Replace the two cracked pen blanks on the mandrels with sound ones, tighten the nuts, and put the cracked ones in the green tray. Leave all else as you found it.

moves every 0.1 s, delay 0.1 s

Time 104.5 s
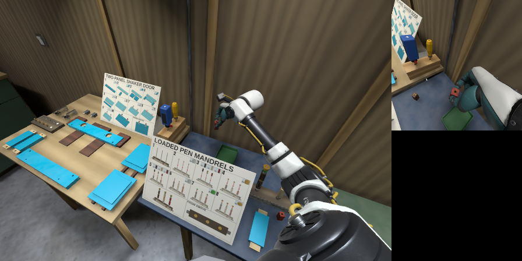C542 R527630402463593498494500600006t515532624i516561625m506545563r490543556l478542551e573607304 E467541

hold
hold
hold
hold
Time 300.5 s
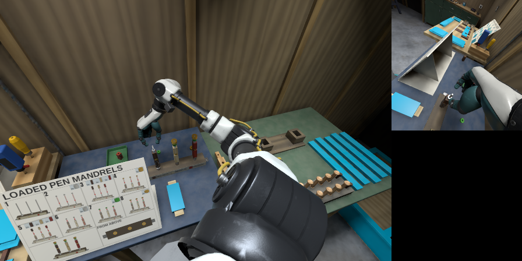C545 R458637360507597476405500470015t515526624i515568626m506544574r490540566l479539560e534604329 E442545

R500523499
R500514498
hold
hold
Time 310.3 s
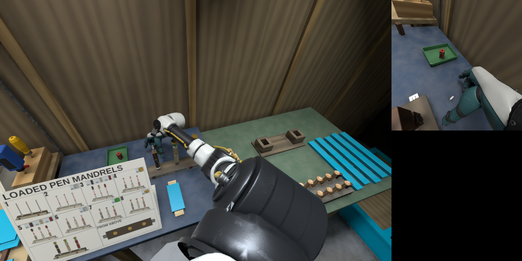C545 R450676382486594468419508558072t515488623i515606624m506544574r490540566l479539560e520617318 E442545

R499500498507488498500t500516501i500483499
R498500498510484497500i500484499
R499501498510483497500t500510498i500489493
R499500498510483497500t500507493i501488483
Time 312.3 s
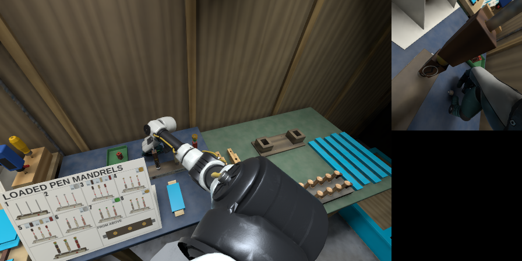C545 R450684382508598520403512478012t517527606i517566607m506544575r490541566l479539560e511619315 E442545

hold
hold
R501502498
R501507498
R501509498
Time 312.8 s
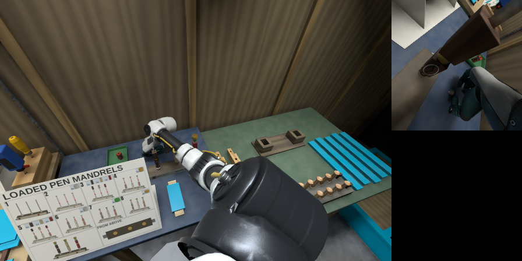C545 R450685382508598520403512478012t517527606i518566607m506544575r490540566l479539560e510619315 E442545

R500508499
R500507499
R500506498
R500504498
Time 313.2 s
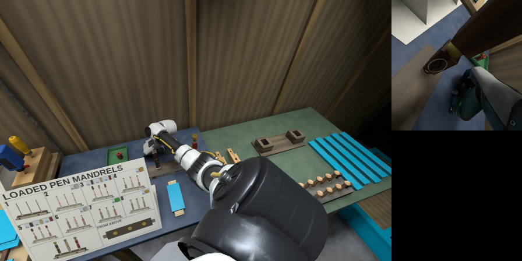C545 R450689382508598519403512478012t517527606i518566607m506544575r490540566l479539560e509618315 E442545

hold
hold
hold
Rt500505500i500496501
hold
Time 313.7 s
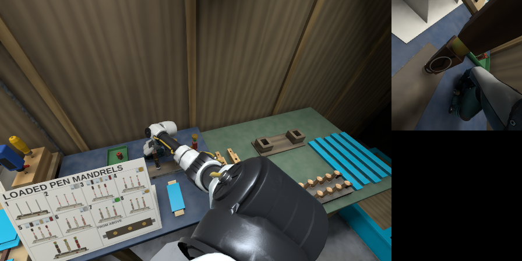C545 R450690382507598519403512478012t517527606i518565607m506544575r490540566l479539560e508618316 E442545

Ri500496501
Ri500495500
Rt500502500
Ri501495500
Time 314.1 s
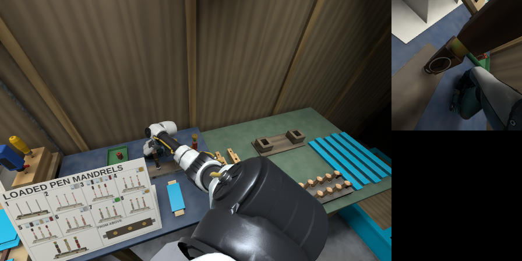C545 R450690383507598519403512478005t517532606i518561608m506544575r490540566l479539560e508618316 E442545

Rt501503500i501496500
Rt501499500i500499500m500500499
Rt500502498i500498498m500500497r500500498l500500498
Rr500500497
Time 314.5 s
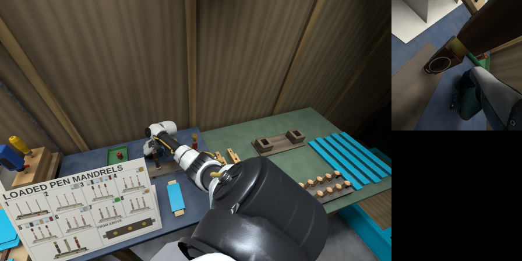C545 R450690383507598519403512478003t518533607i519558608m506544574r490540566l479539560e508618316 E442545

R501496498t500504499i500497499m500500497r500500497l500500497
R501492498m500500497r500500497
R500488499i501496499m500500497r500500497l501500498
R500487499m500500497r500500497l501501498
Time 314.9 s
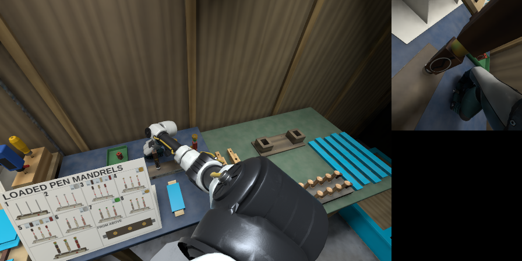C545 R450689382508598519403512478001t518534606i518558608m506544570r490540563l479539557e509618315 E442545

R500486499m500500497l500501498
R500486499t500502499i500498499r500501498
R500489499
Rm500500501r500501500
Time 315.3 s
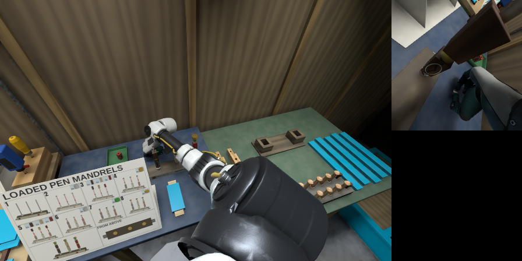C545 R450685382508598520403512478001t518534606i519557608m506544567r490540560l479540554e511619315 E442545

hold
hold
R494494491497499501500
R489493483494498503500
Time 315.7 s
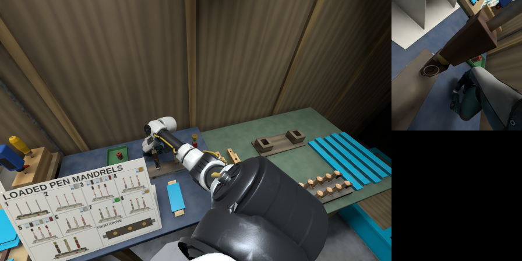C545 R450684382508598519403512478001t517534606i519557608m506544567r490541560l478540554e511619315 E442545

R484499476489498506500
R485509477487498506500
R490513485490498505500
R495513493
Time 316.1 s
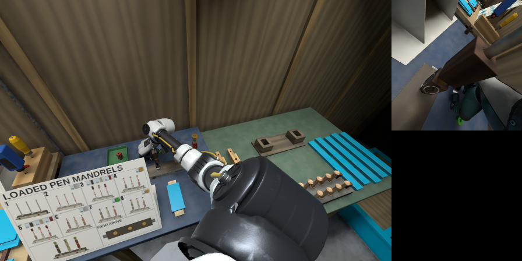C545 R444685374500600505403502474001t517534606i519557608m506544567r490541560l478540554e507618316 E442545

R500511498
R500508498
hold
R501501498
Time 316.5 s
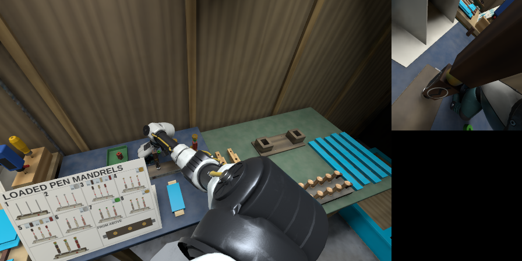C545 R443690373499600503404500473001t517534606i518557608m506544567r490541560l478540554e505617316 E442545

hold
Rt500502500i500496499
Ri501496498
Rt500501500i500498499
Rt500501500i500501500
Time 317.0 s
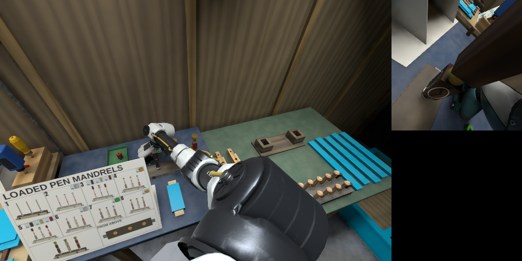C545 R443690373499600503404500473001t517534606i519557608m506544568r490541560l478540554e505617316 E442545

Rt500498500i500503500
Rt500495500i499504500
Rt500493501i499507500m500500502r500500502l500500501
Rt500496500m500500504l500500502
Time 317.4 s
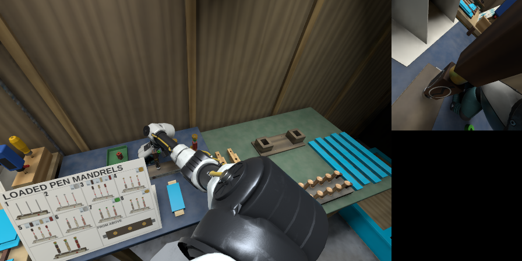C545 R443691373499600503404500473005t517532606i518560608m506544568r490541560l478540554e505617316 E442545

Rt500499500m500500505r500500503
Rl500500502
Rm500500502r500500502
Rr500500502l500500502
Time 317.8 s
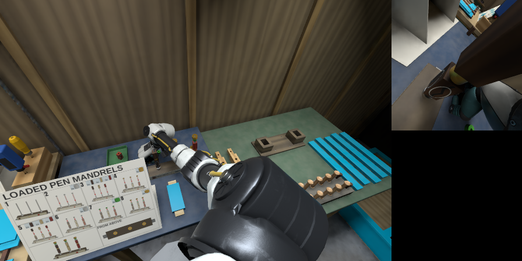C545 R443691373499600503404500473011t517528606i517566608m506544573r490541563l478540557e505617316 E442545

Rm500500501r500500502
hold
Rr500499501l501499501
Rr500499501
hold
R500499499
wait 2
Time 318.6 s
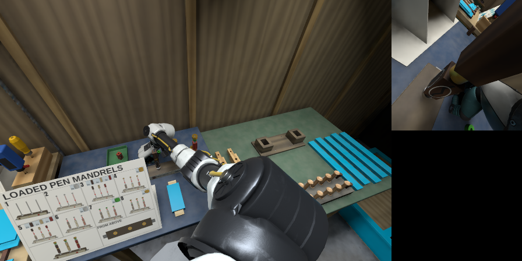C545 R443691373499600503404500473011t517528606i517566608m506544574r490540566l479539559e504617316 E442545

R501498498
hold
hold
Rt500505500i500495500
hold
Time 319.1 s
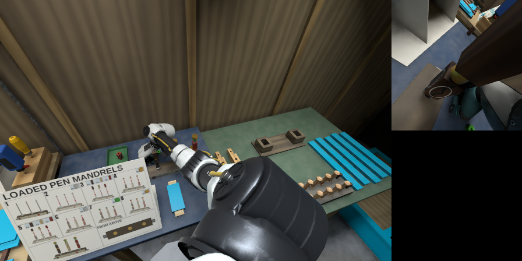C545 R443691373499600503404500473011t517528606i517566608m506544574r490540566l479539559e505617316 E442545

Ri500495500
Ri500495500
Ri500495500
Rt500502500i500495500
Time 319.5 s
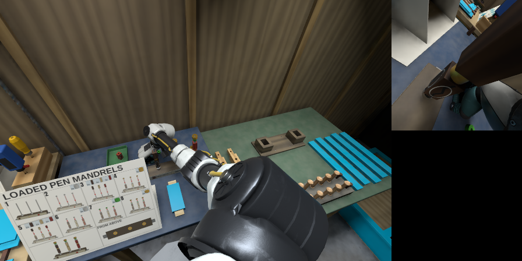C545 R443691373499600503404500473003t517533606i518560608m506544574r490540566l479539559e505617316 E442545

Rt500499500i500499499
Rt501502499i501498498m500500498r500500498l500500499
Rt501503498i501497498m500500497r500500497l500500497
Rt501504498m500500497r500500497
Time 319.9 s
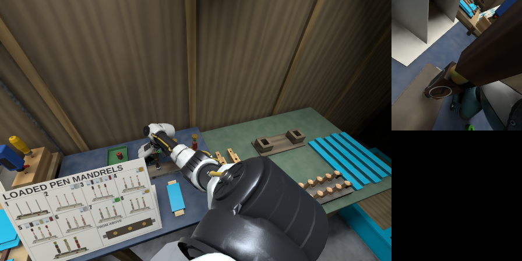C545 R443691373499600503404500473003t517533606i519557608m507544573r490540565l479539559e505617316 E442545

Ri500496499m500500497r500500497l501501498
Rm500500497r500500497l501501498
Rm500500497r500500497l500501498
Rt500503499m500500497r500500497l500500498
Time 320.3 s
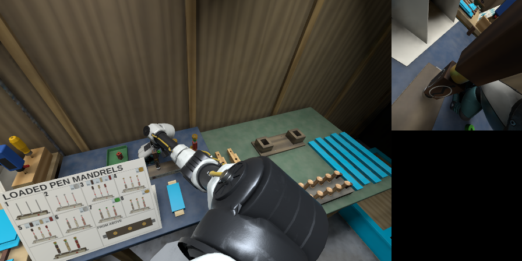C545 R443691373499600503404500473001t518534606i518557608m507544569r490540561l479540556e505617316 E442545

R500494498
R500489498m500500497r500501498l500501498
R501485499501500499500
R502484501502501498500
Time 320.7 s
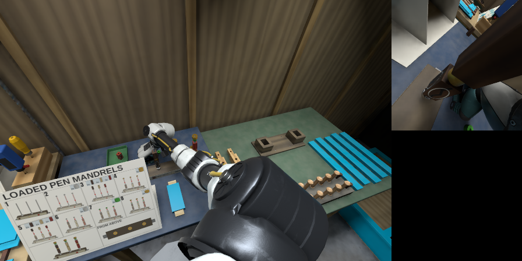C545 R443689373499600503404500473001t518534606i518557608m507544566r490540559l479541553e506617316 E442545

R507481509506504496500i501496498m500501500r499502499
R512479518509506494500
R515485521509506494500
R513492519506504495500
